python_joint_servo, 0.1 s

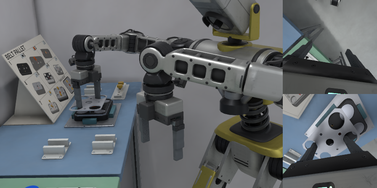R joints 79 91 -68 115 -86 99 95, 332 -425 926, 1 0 -100, -94 -33 -1, 89. L joints 104 35 -88 98 -77 98 -115, 437 128 982, 0 0 -100, 0 100 0, 110. Torso joints 327. Base. Camera 919 752 1373, -54 -78 -32, -81 59 -5
right.servo_j([1.375, 1.594, -1.189, 2.000, -1.493, 1.731, 1.650])
right.gripper.move(0.089)
left.servo_j([1.818, 0.612, -1.533, 1.717, -1.341, 1.717, -2.015])
left.gripper.move(0.110)
torso.move(0.327)
base.move(0.000, 0.000, 0.000)

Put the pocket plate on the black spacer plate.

right.servo_j([1.353, 1.710, -1.202, 2.031, -1.478, 1.692, 1.569])
right.gripper.move(0.079)
left.servo_j([1.818, 0.612, -1.534, 1.716, -1.342, 1.717, -2.016])
